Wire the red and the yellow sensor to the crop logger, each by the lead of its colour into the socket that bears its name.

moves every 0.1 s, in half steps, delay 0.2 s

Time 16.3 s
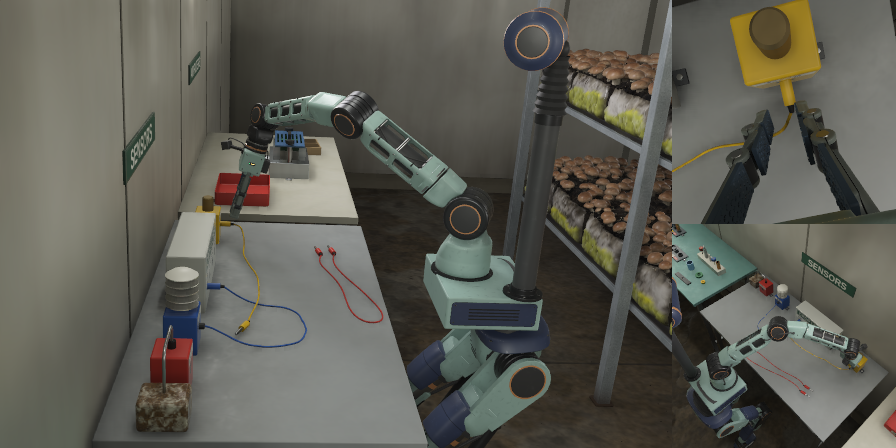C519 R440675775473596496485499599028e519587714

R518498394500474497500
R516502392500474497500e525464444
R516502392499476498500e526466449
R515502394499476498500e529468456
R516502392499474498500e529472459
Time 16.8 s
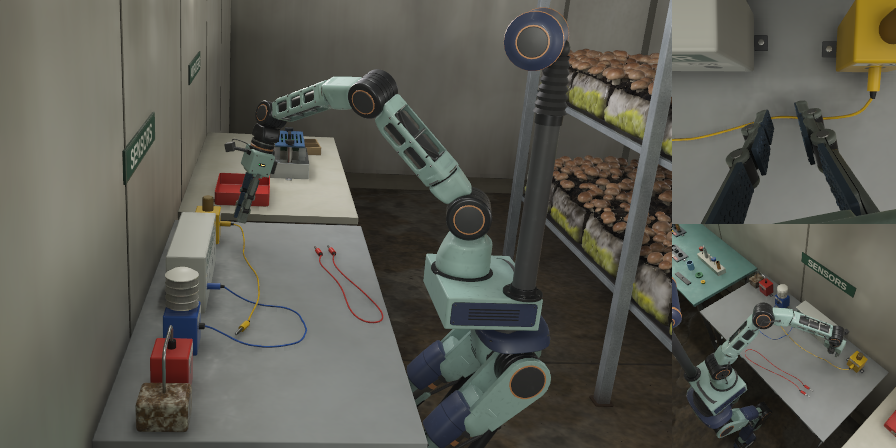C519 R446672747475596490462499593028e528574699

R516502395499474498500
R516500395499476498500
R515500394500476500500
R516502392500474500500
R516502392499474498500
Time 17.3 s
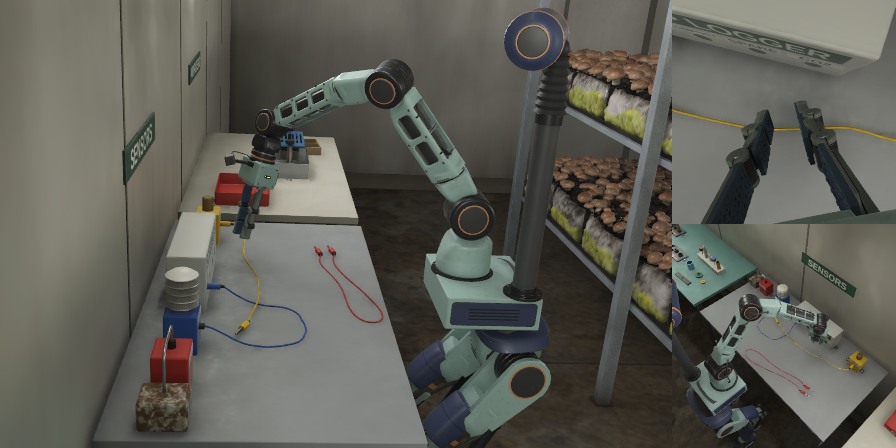C519 R451672718478596485441500581028e536567689

R516502395499476498500
R516500392499476498500
R516502392500474500500e517494466
R515502394500474500500
R516502392499476498500
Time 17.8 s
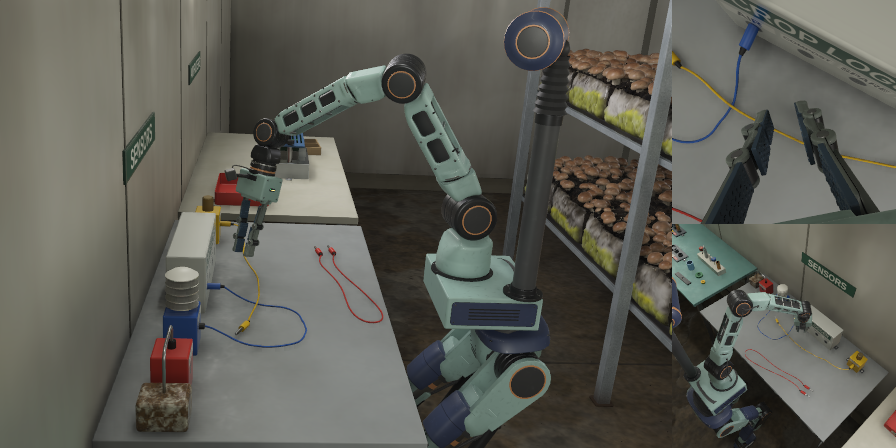C519 R455672688483596480424500565028e543563681

R516504395499476498500
R516510398500476500500
R514518399500476500500
R514522412500478500500
R510522433500484500500
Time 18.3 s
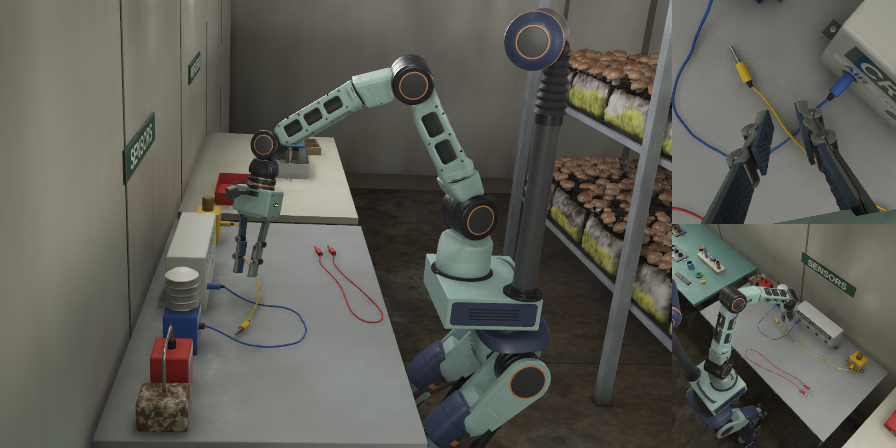C519 R460674659488597477411500545028e544564674

R508518455499490498500
R504512476497494500500
R501506489
hold
hold
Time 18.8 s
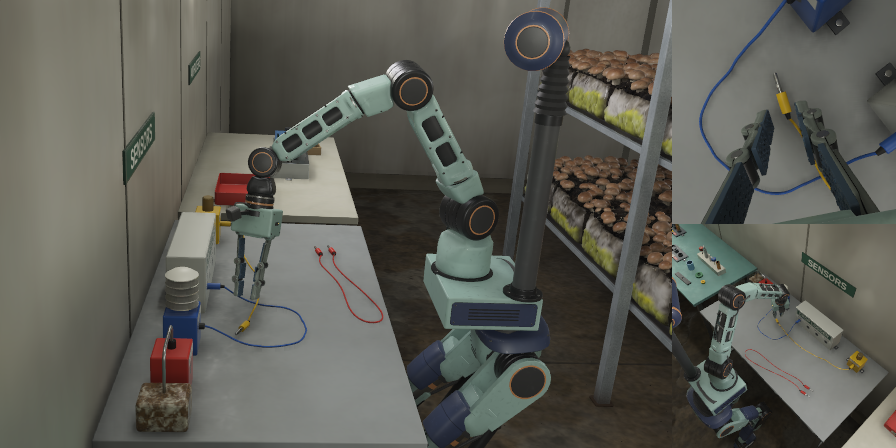C519 R462679645491597476406500534028e542565671

hold
hold
hold
R500516500500498500500
R500534500500496500500
R500554500502494499500
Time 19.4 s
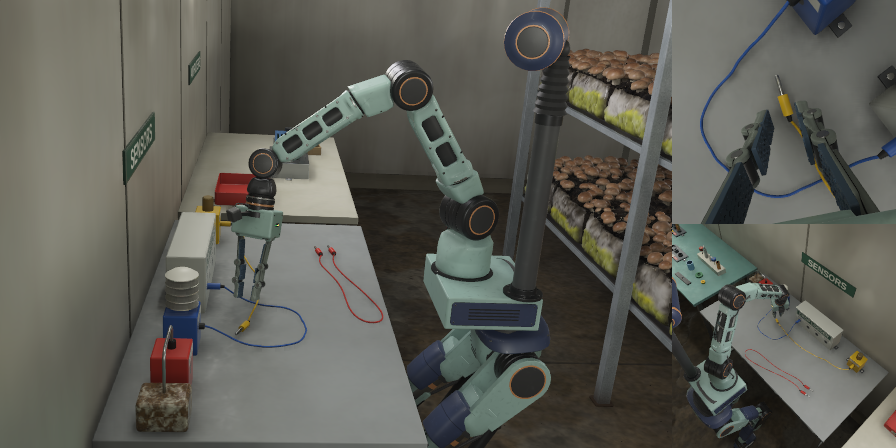C519 R462680645491596475406500534028e542566671

R500562500500494500500e472522487
R500552500
R500538500
R500526500
R501518502
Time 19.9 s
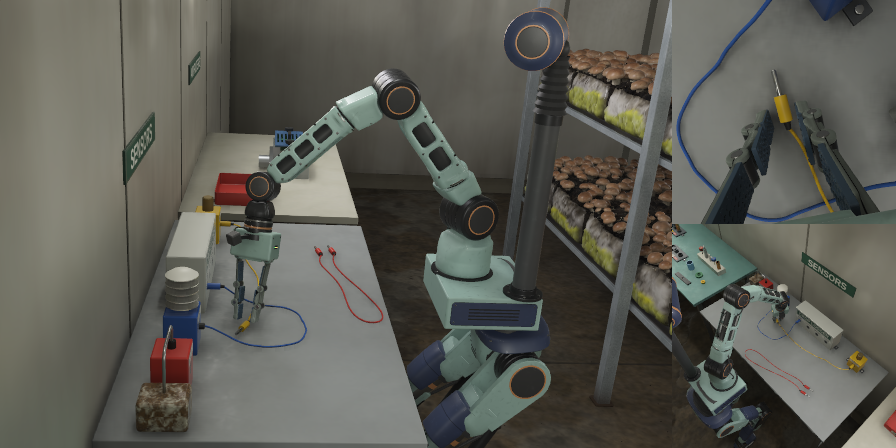C519 R462694645492597475405500530028e535571669

R501508502
R500502500
R500502500500500500472
hold
hold
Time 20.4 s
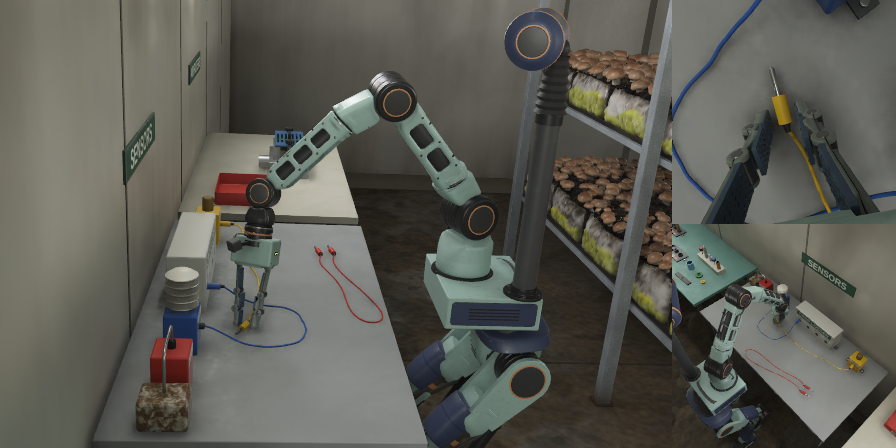C519 R462696645492596475405500530026e534572669

hold
hold
hold
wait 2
R500488500
R500474500
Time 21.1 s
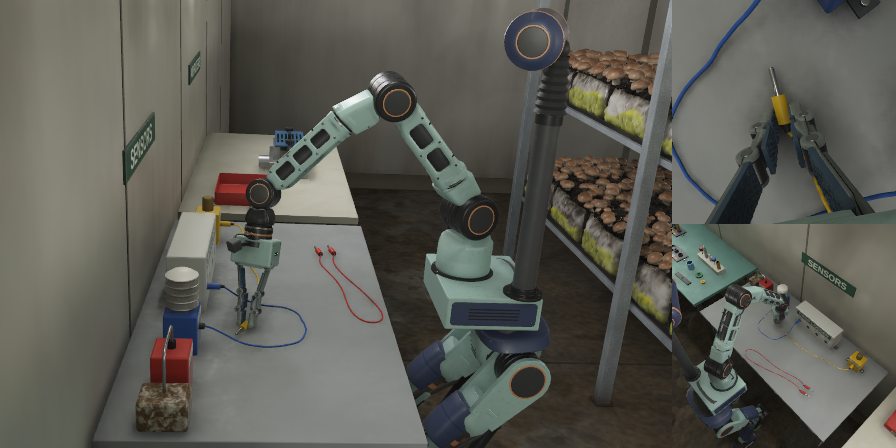C519 R462697645492597475405500530013e534572669

R500454503503508500500
R500438510502518499500
R502430532500528500500
R502436557500536500500
R501456578500538500500
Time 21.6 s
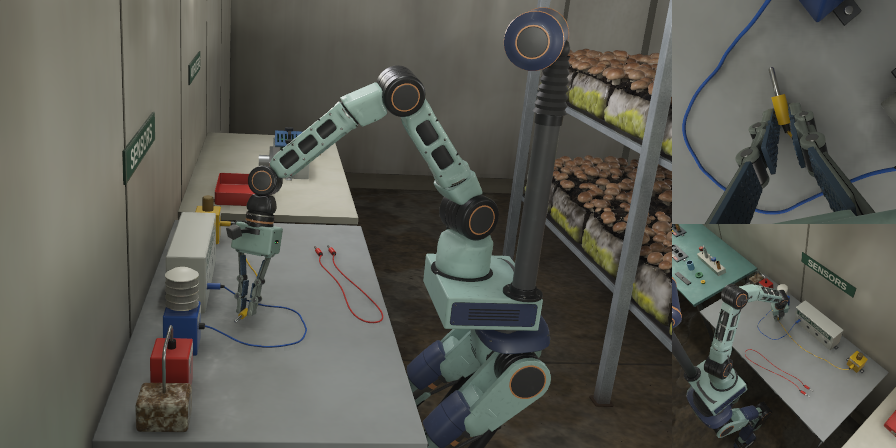C519 R462685647490597477408500539013e542566670

R501482591500536500500
R500496597500536500500
R500500600500538500500
R501502601502538499500e503496513
R503502600502538499500e502498512
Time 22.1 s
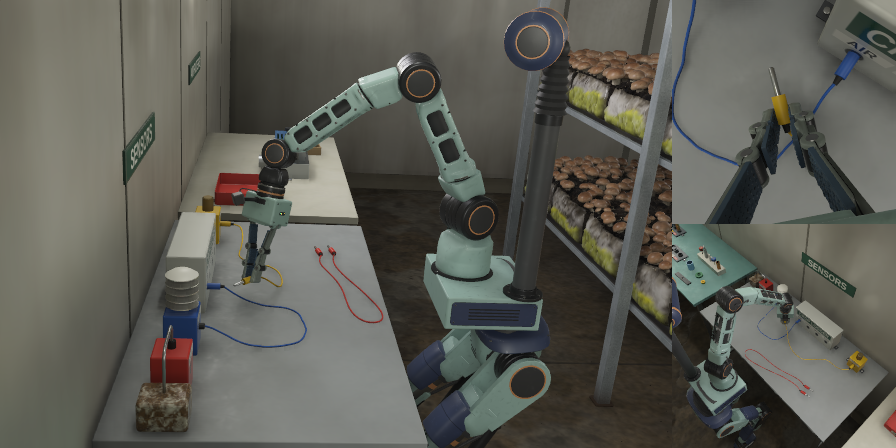C519 R462677670482596481427500569013e548561677

R503502597500538500500e498500514
R500502600500538500500
R499506598500536500500
R493510597503538500500
R487518592503536500500
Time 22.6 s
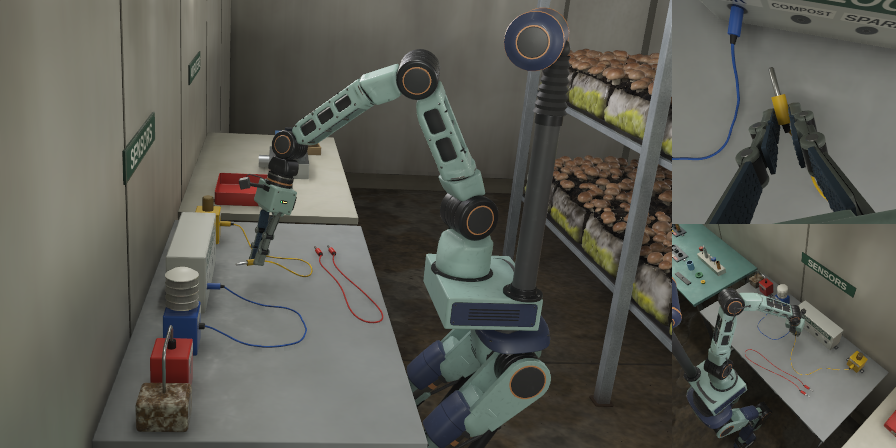C519 R463678697477597488457500590013e547561682

R479524586500534500500
R475526571500530500500
R478524553501524502500
R485518532501516502500
R489510519
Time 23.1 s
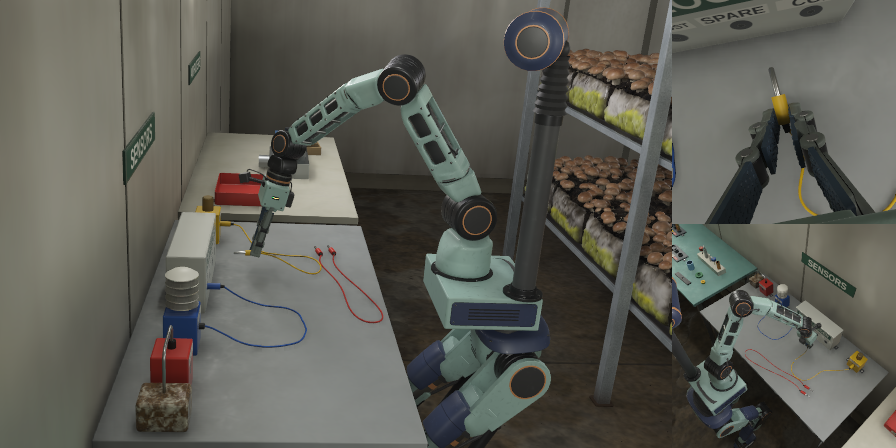C519 R458684720475597496487500599013e537567685

hold
hold
hold
hold
R488500507
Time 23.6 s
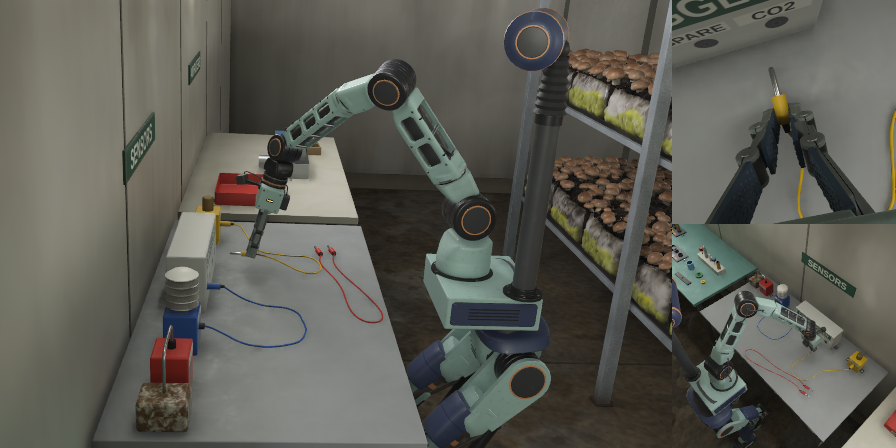C519 R456686724474596498492500600013e535568686

R476500514500502500500
R468502518e473520498
R467500513
R469500507
R473500501
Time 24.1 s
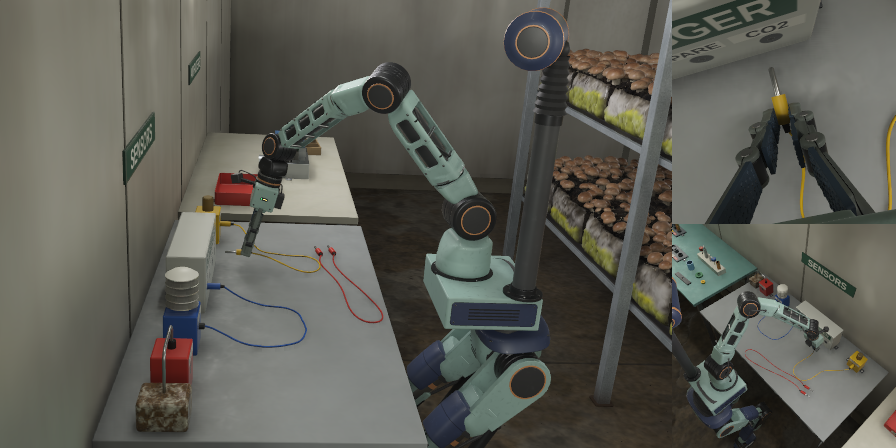C519 R451686727474597498493500600013e530572686

R476500499
R479500499
R476498499
R472498497
R469498497
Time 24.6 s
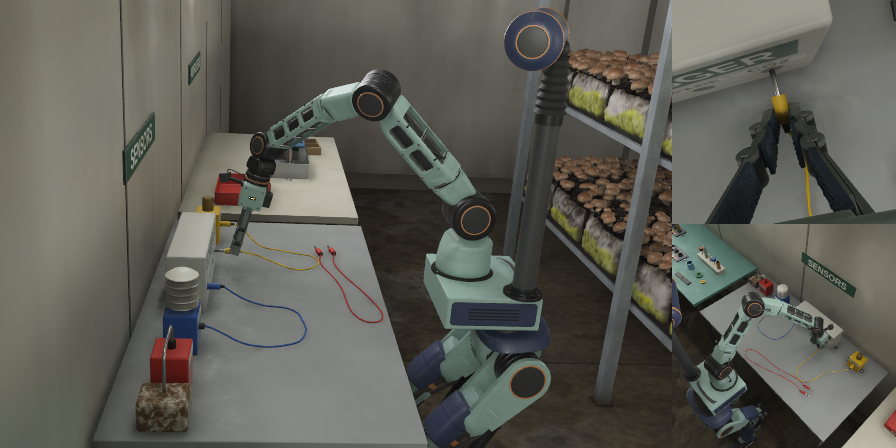C519 R444686727474597498493500600013e526575686

R463496496
R463496496
R462496497
R472496497
hold
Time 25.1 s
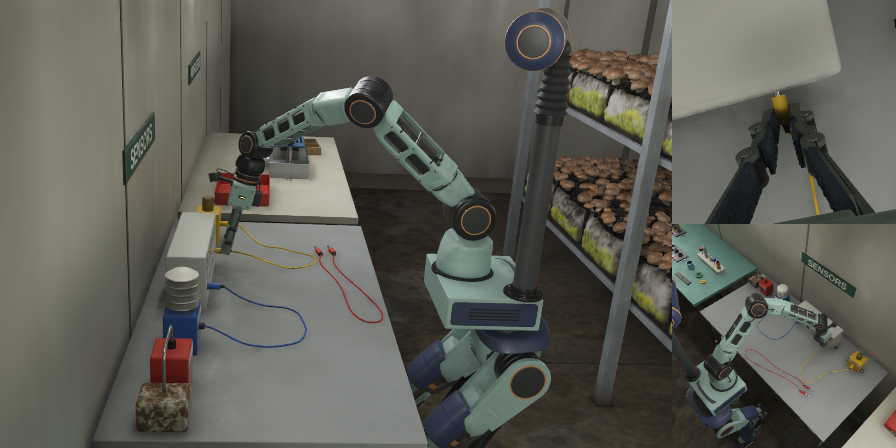C519 R438686727476597498493500600013e521580686

R476496496
hold
R478496497
R485498497
R493498498
R499498498
R503498498
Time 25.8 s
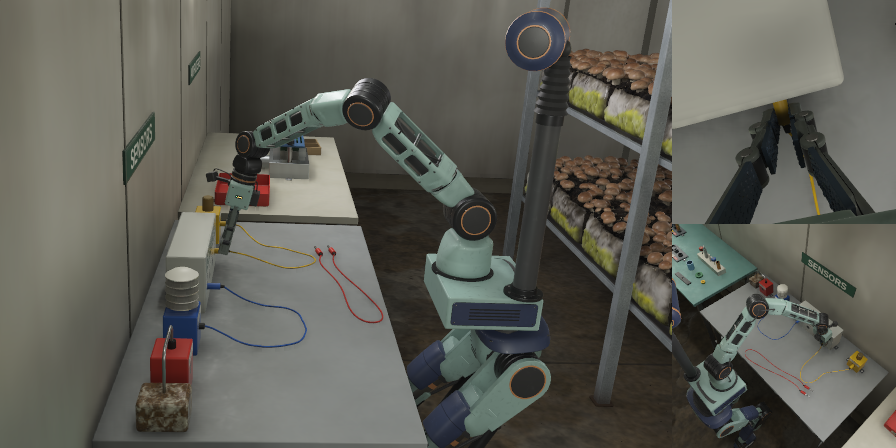C519 R438686727476597498493500600013e522579686

hold
R503498498
hold
hold
R504498499500498500514
hold
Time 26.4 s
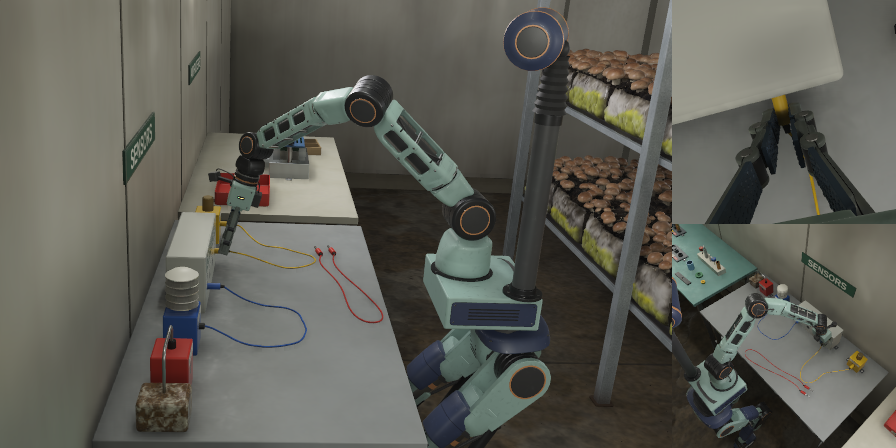C519 R438686727474596498493500600013e523578686

R502498499500500500500
R500502500
R503496500
R508486501
R514474502500504500500
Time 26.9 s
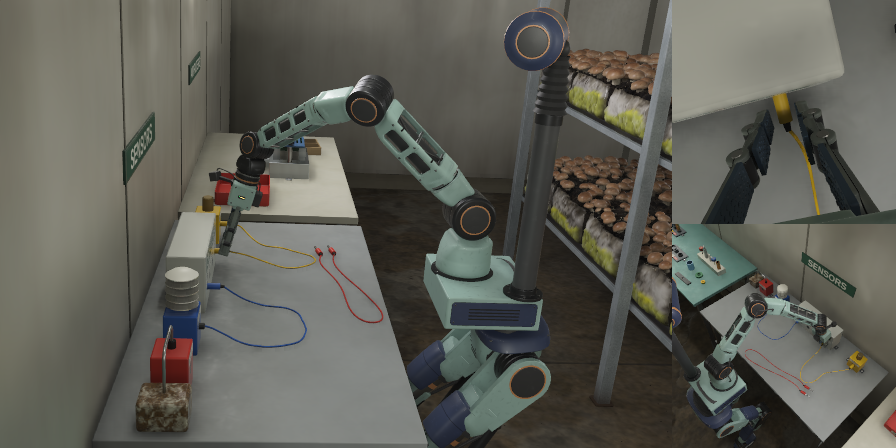C519 R438685726474596498492500600028e523577686

R521464504500510500500
R530458509500518500500
R541458516500528500500e534474478
R548466518499532498500
R551474523499534498500
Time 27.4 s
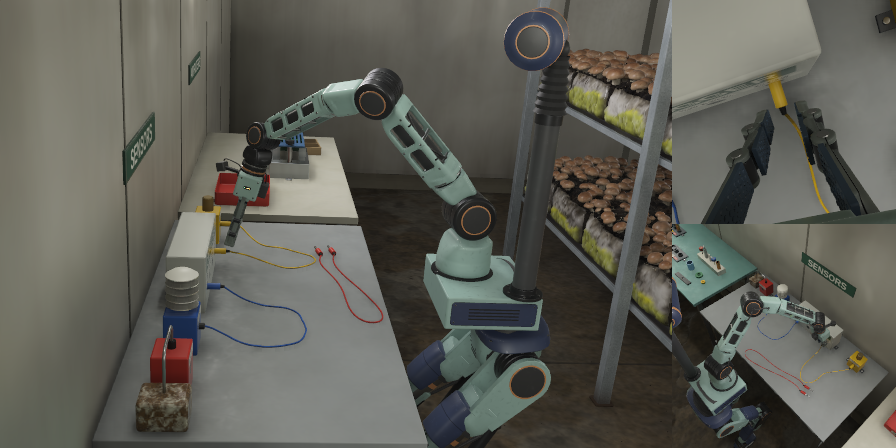C519 R444677728473596501503500600028e531571683

R555484530502536499500
R555492530502536499500
R555498530499534498500
R556502532499534498500
R557502534500536500500
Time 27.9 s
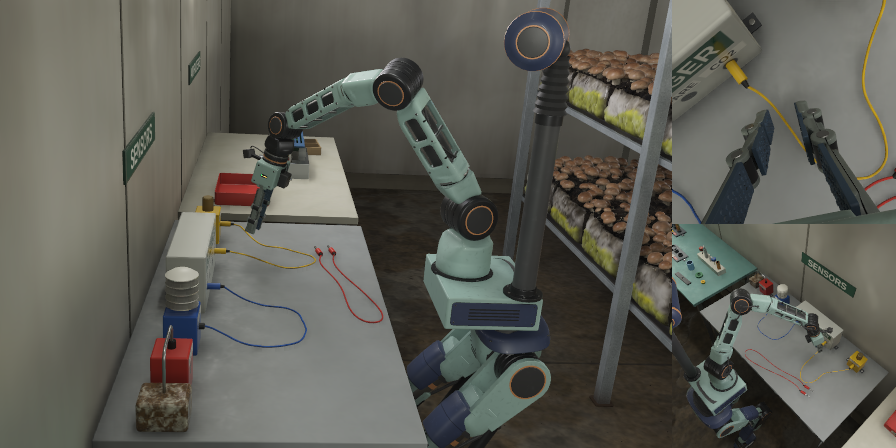C519 R459671735475596510536500593028e540565680

R555500530502536499500e513494484
R556500532500534497500e510496484
R556502532499534498500e508496488
R556504532500536500500
R556506532502536499500
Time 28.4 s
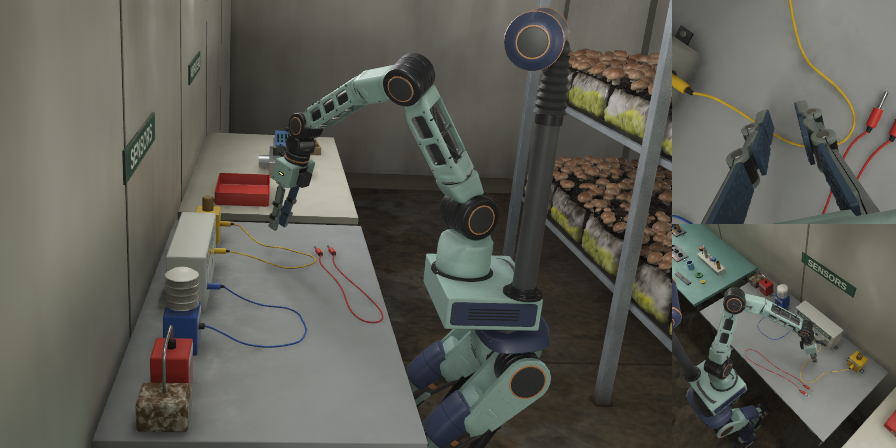C519 R475672744480597517565500576028e544563677

R556508532502534499500
R556510532499534498500
R552514530499534498500
R548518528502534499500
R543518525502528499500
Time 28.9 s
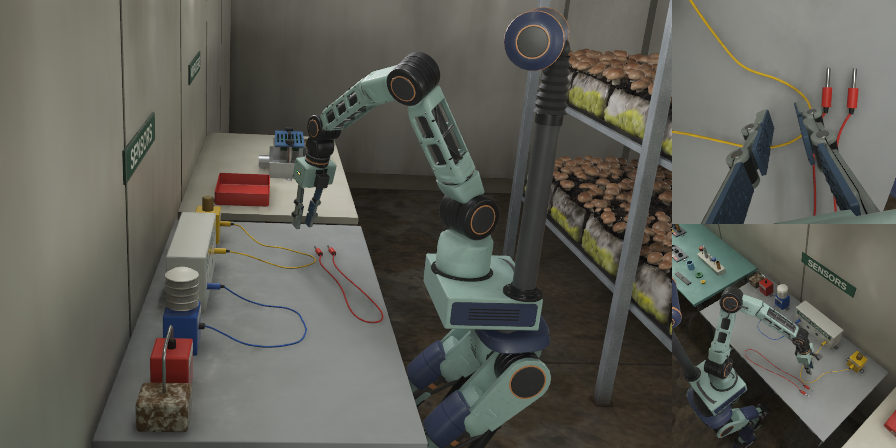C519 R491674753487597522586500550028e544563676

R535516518500522500500
R527512514500516500500
R515508509
R507504505
hold
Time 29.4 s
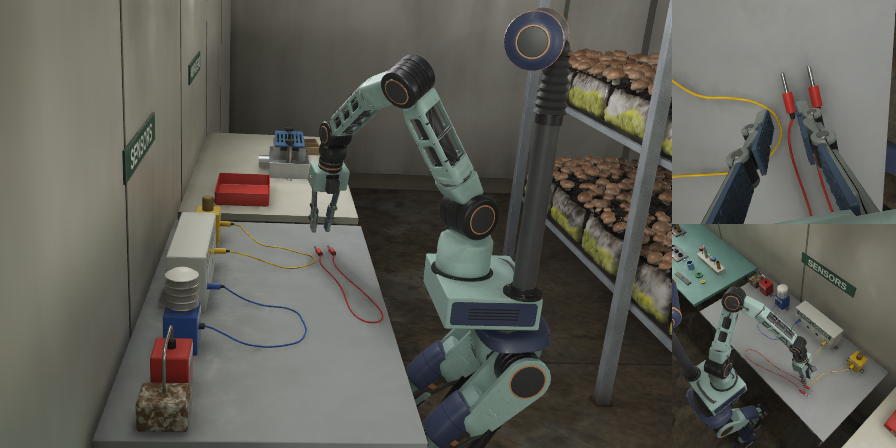C519 R500678758492596525595500531028e542564676

R502500499500502500500
R500500500
hold
R500510500500500500497
R499526498
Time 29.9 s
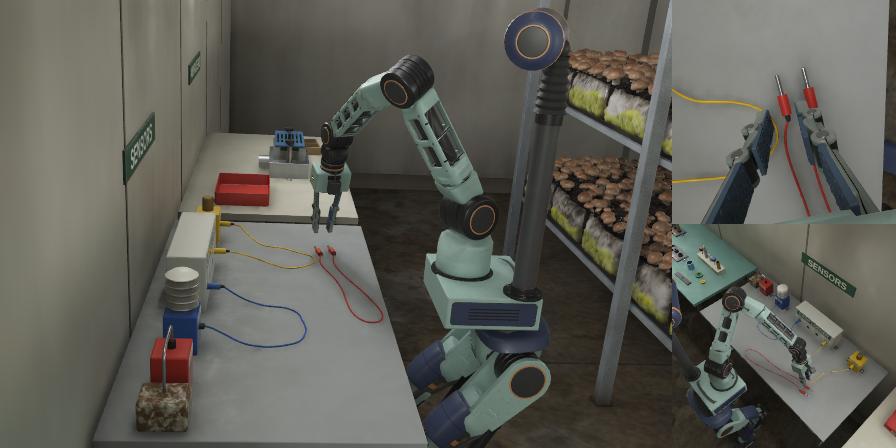C519 R501678759492596525595500530028e542564676

R497544500499500498496
R497560500
R497560500e466522512
R499548498501502502500e473518508
R499534498
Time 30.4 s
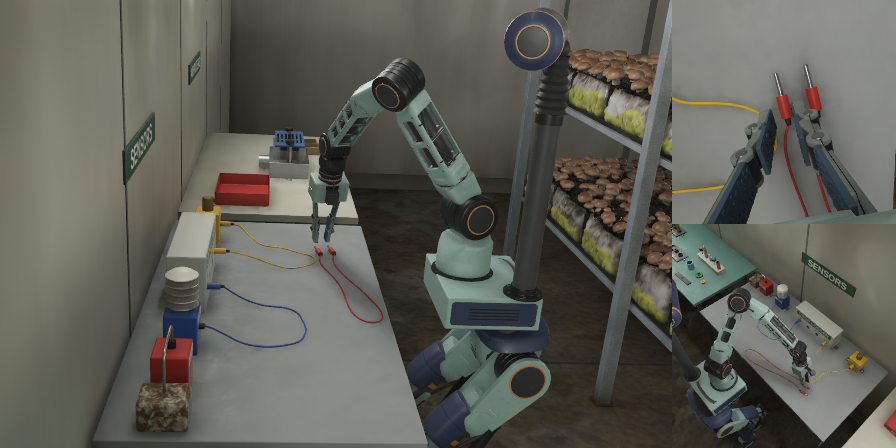C519 R500689759493597524596499530021e535569679

R502522499500500500500
R502514499
hold
hold
hold
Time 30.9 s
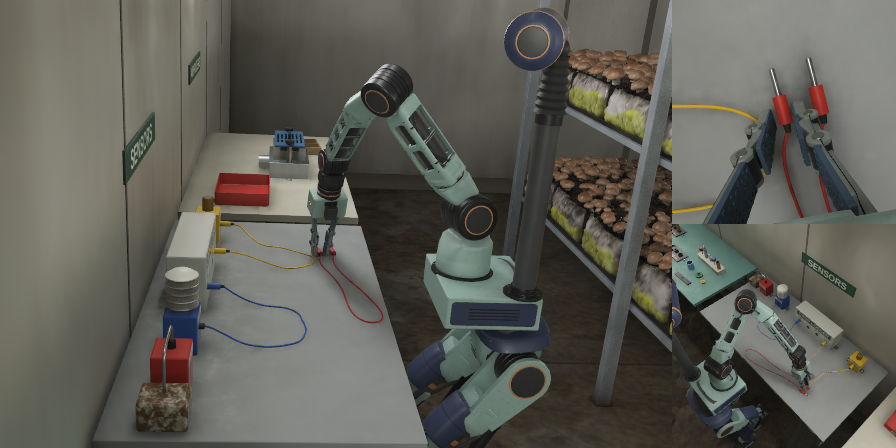C519 R500696759493597525596500529021e532570681

R500504500500500500479
hold
hold
hold
hold
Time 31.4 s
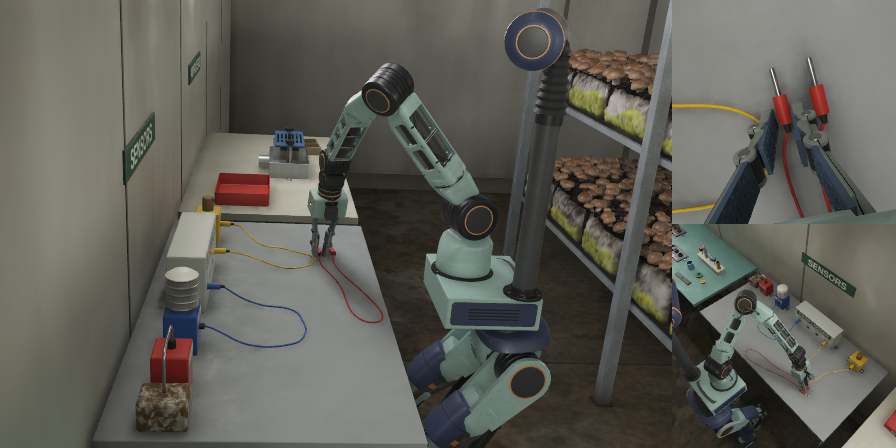C519 R500696758492597525596500529014e532570681

hold
hold
hold
R501490502
R500474500500498497500
R499450496500494500500
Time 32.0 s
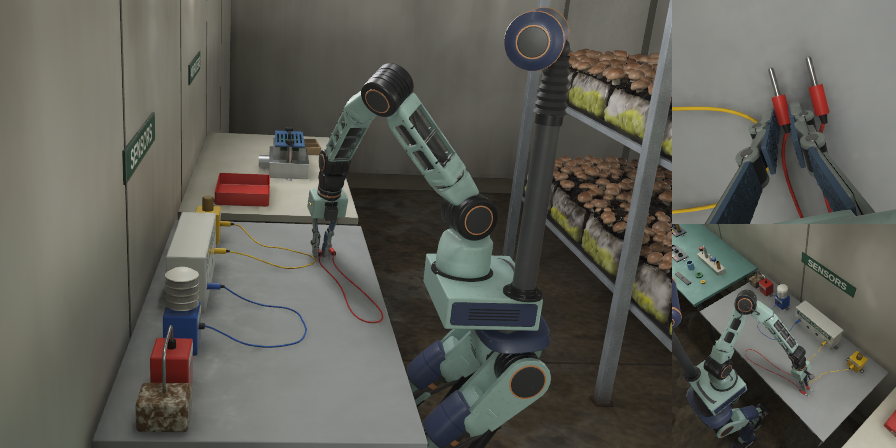C519 R501696759492597525596500529013e532570681

R497432487500490500500
R496428460500484500500
R491436431500480500500
R488462408500478497500e564480446
R485486394500478497500e553490445
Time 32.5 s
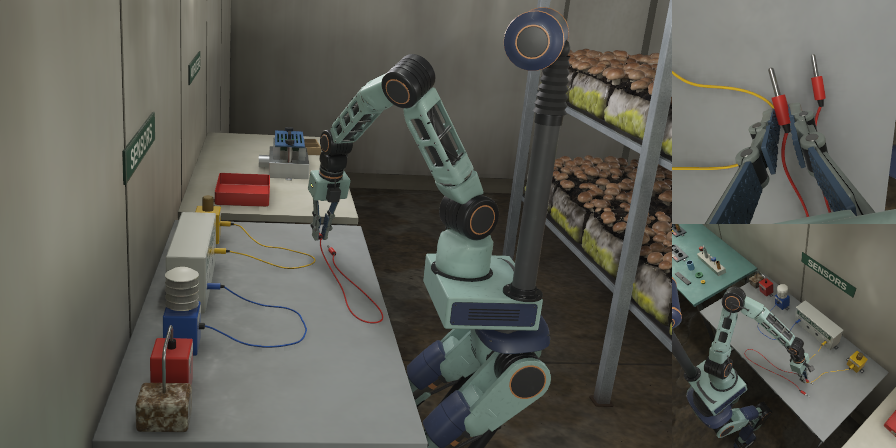C519 R499679750489596524592500540013e547562673

R484498390499480498500e550494450
R484500390498478501500
R484502390500478500500
R484502390499478498500
R483502388497478500500
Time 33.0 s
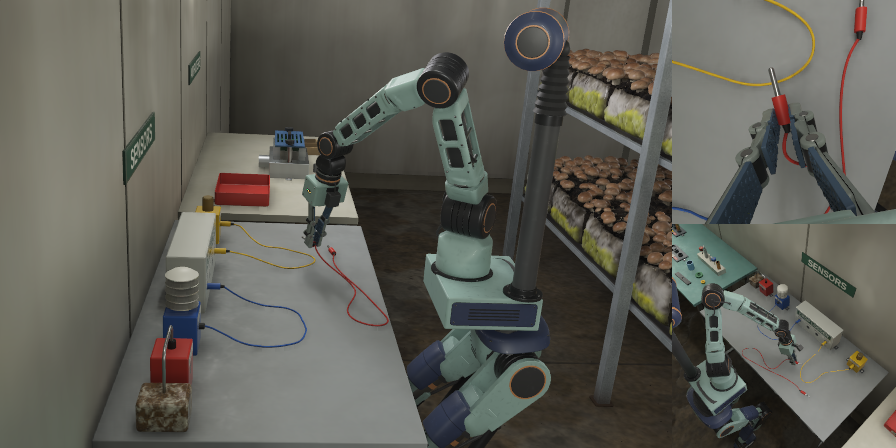C519 R495677720485596522581499558013e562560659

R484502390497478500500
R486502389497478500500
R486502389498478501500
R484502390498478501500e527512466
R484500390499478498500e522514467
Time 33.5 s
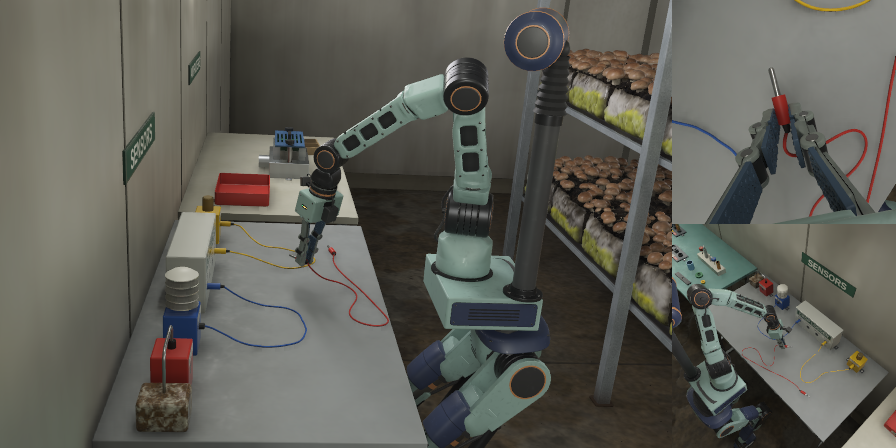C519 R491678690481596518568499574013e572562650

R484502390499478498500e517512473
R485502392498478501500
R484500390498478501500
R484500390497478500500
R485502392499478498500
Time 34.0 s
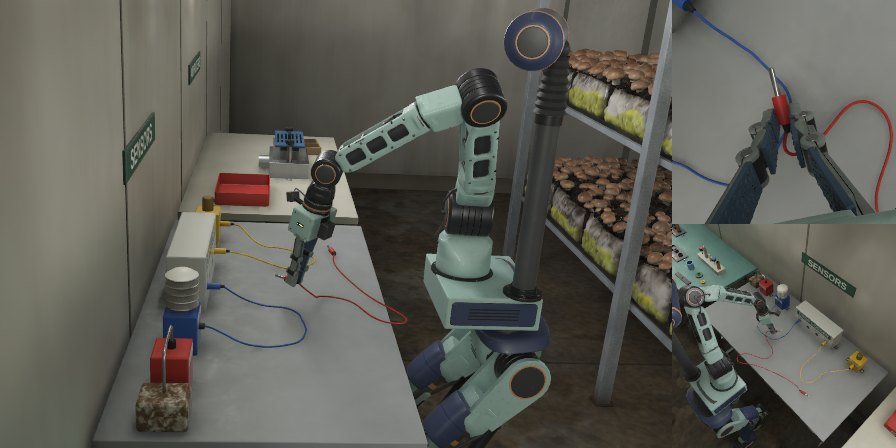C519 R486678659478596514551499586013e577566641

R485500392498478501500
R486500389498478501500e501524469
R486500389497478500500e497526467
R484502390497478500500
R485502392498478501500
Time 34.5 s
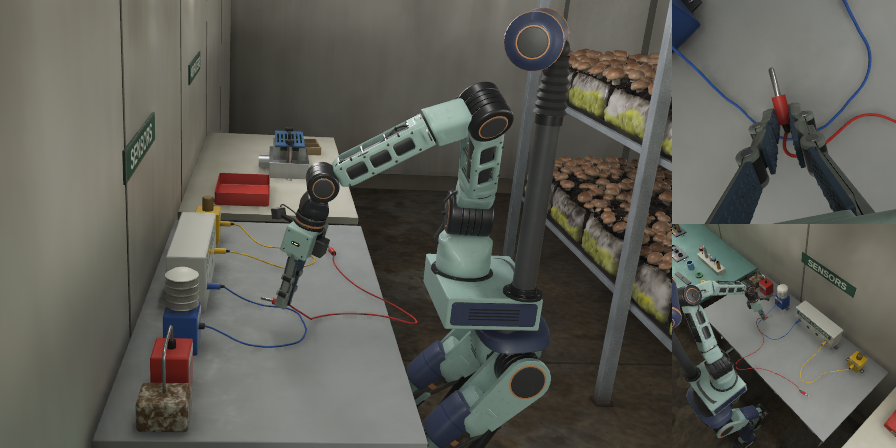C519 R482678629476597509532499595013e577572633

R484502393498478501500
R484502393498478501500
R481504393497478500500e479538468
R479508397497480500500
R473514402498480501500
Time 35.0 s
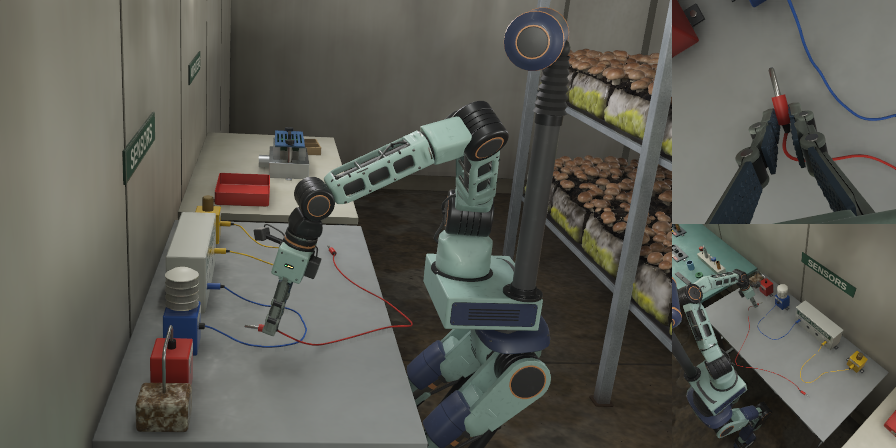C519 R478679599475597504512499599013e573581624

R467520411498480501500
R467526427498482501500
R468526444498486501500
R477518465498492501500
R485510481497496500500
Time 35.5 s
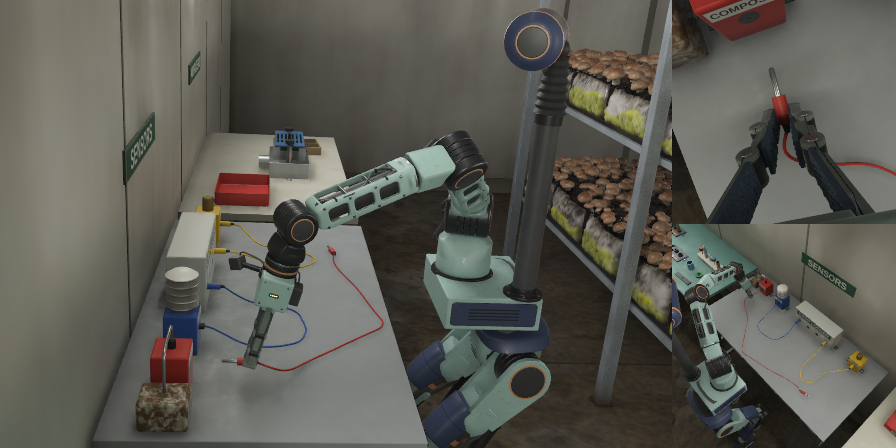C519 R470685576475597500495499600013e562595617

R494504492
hold
hold
hold
R488500507501500502500
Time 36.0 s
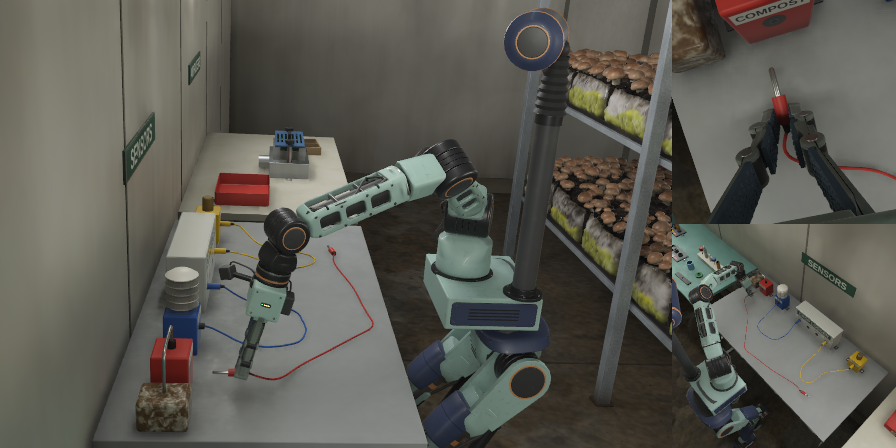C519 R468686574475597498493500600013e560596616

R474500513
R466500515
R464500513498500501500
R469500509
R474500503
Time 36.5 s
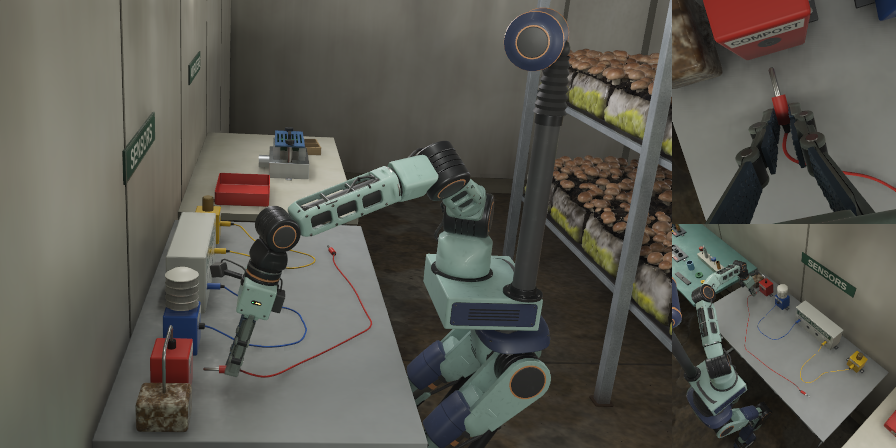C519 R461686577474597498493500600013e555598617

R476500499
R478500497
R476500499
R470498498
R468498498
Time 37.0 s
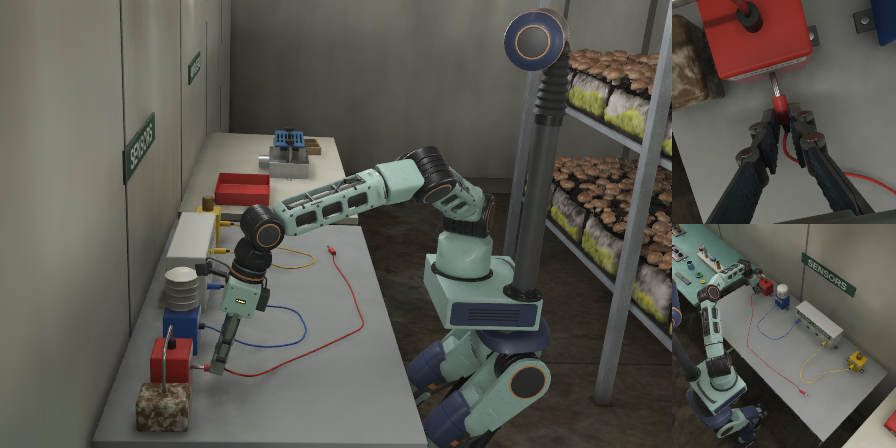C519 R455686577474597498493500600014e549602618

R462500497500500503500
R459500497
R460500498
R470502498
hold
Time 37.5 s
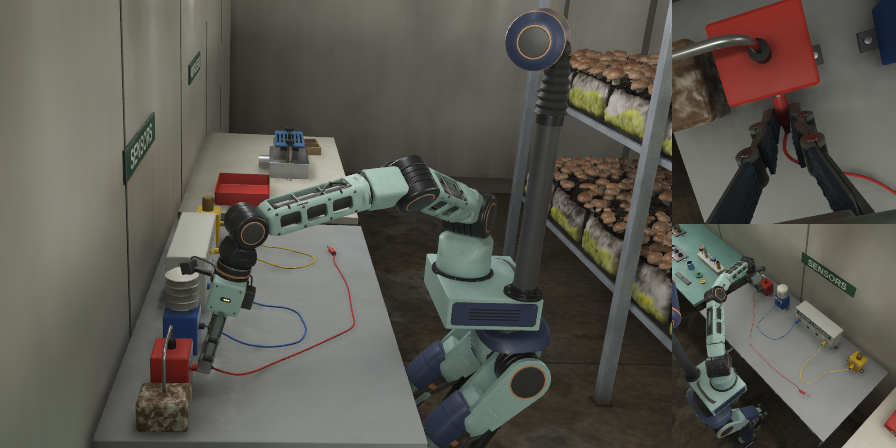C519 R449686576476597499493500600013e541607620

hold
R484502500
R493504501e521492491
R498504501e523492490
R504504502
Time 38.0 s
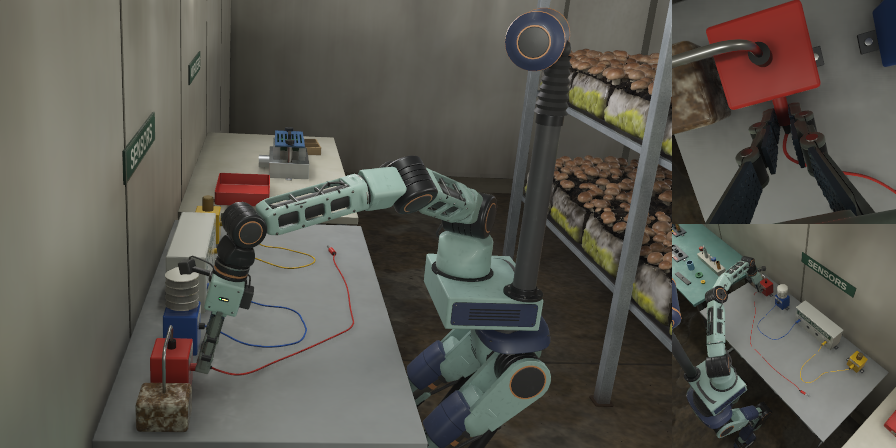C519 R449686576475597498493500600013e543606619

R504504502
hold
hold
R504504502502500499514
hold
hold
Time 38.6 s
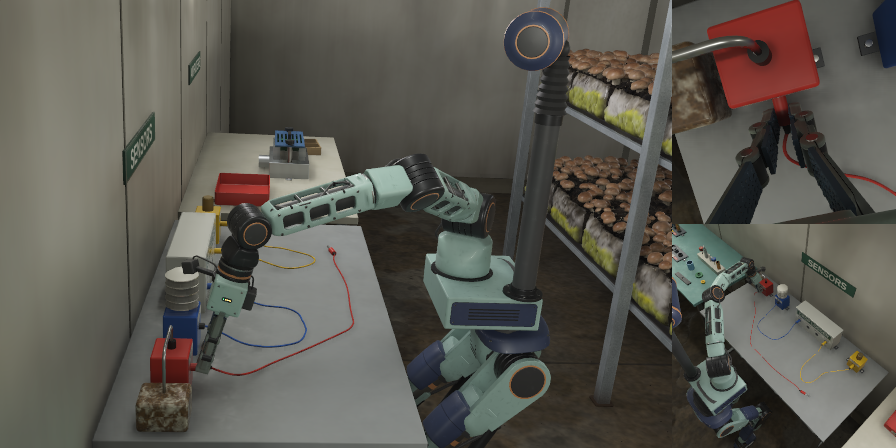C519 R450686576473596498493500600013e545605619

hold
hold
hold
R503494500
R507484499
R514468504500502500500
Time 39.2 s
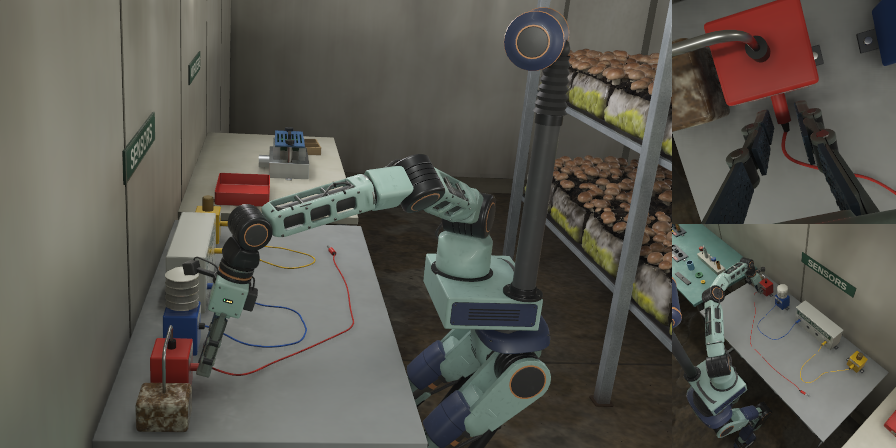C519 R450686576473596498493500600028e545605619

R523452513500506500500
R532444531500512500500
R539448558500518500500
R539464581500520500500
R535482595502520499500e551448519
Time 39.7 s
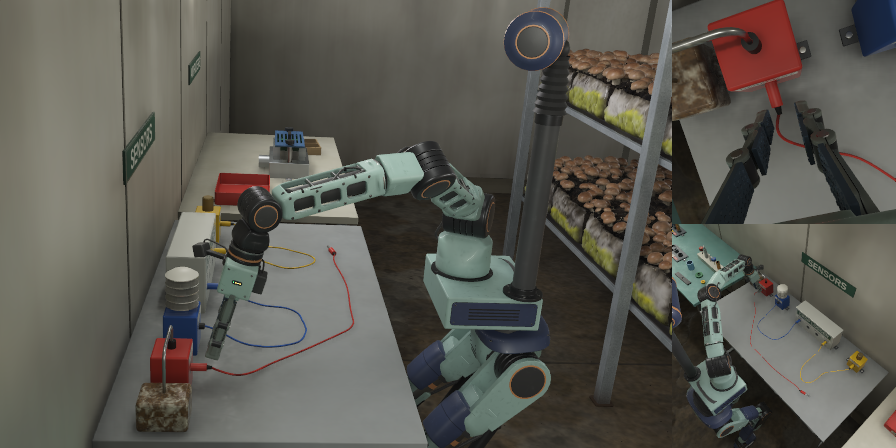C519 R456675581473596500499500600028e554593621

R530496599502520499500e542458518
R529500600502522499500e535460521
R529500604502522499500e530462525
R529502600502520499500e527468524
R529502600502520499500
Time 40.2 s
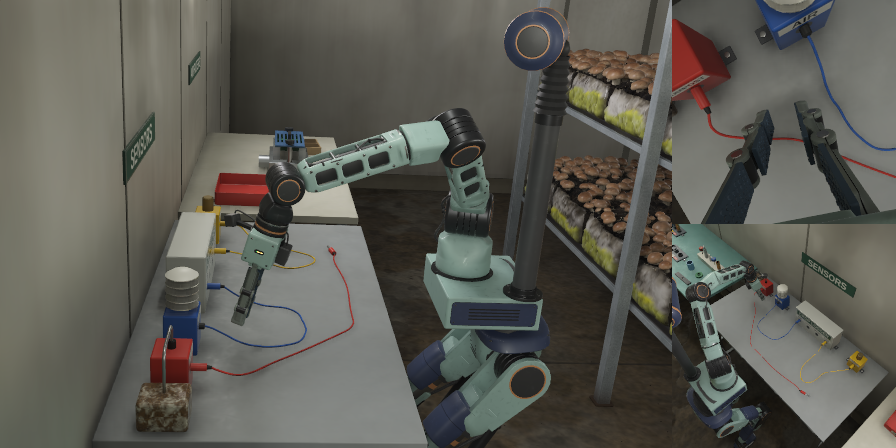C519 R466671608474596505519501598028e566579627

R528500603502522499500
R528500603502522499500
R530500602502522499500
R529500600502520499500e516480523
R528500603502520499500
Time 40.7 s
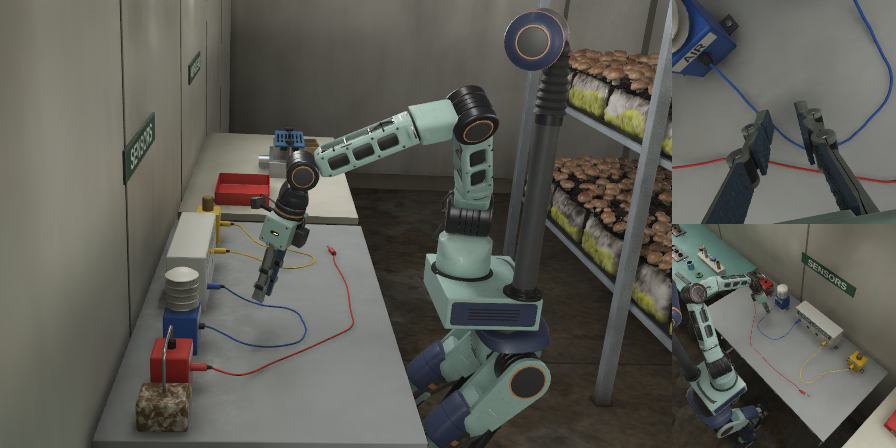C519 R474672636475596509538501593028e572570636

R529502600502522499500
R529500600503522500500
R529500600502520499500
R529500600502520499500e501486520
R527502601502522499500e498490517
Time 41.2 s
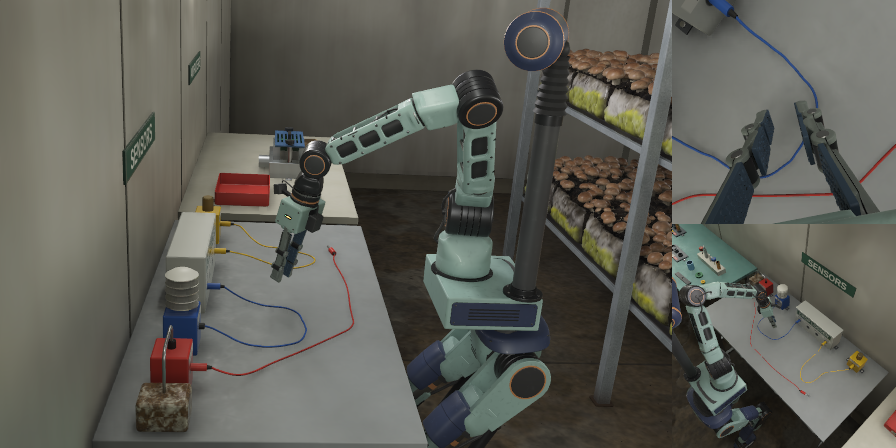C519 R482672664478596514555500583028e575564645

R529502600502522499500e495490519
R530500602502520499500e492490522
R530500602503520500500
R528500603501522502500
R529500600500522500500
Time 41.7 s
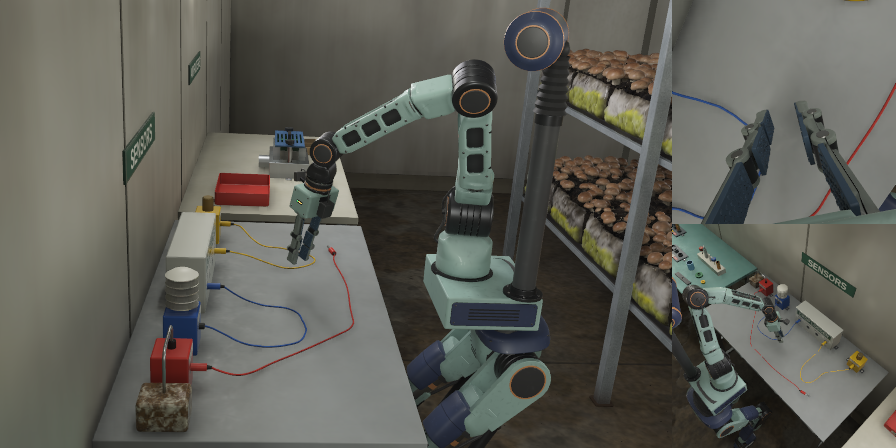C519 R490672693482597518571500571028e573561652

R529500600502520499500
R529500600502520499500
R529500600502520499500
R528500603502520499500
R529502600503522500500
